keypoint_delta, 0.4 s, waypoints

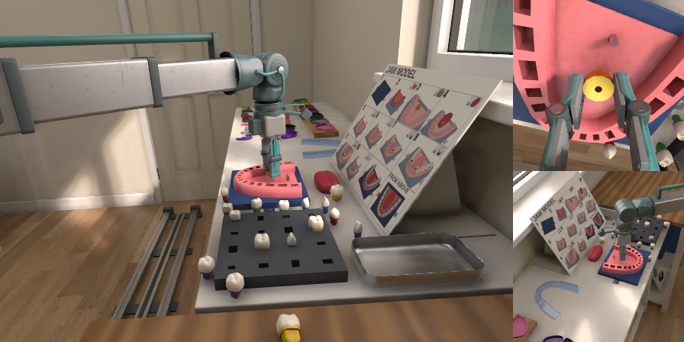R 18 284 752, 0 100 0, 39 0 -92, 26. Base. Camera 338, -2 36 93, 100 6 0

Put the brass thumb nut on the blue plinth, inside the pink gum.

R500504499510500476490500524
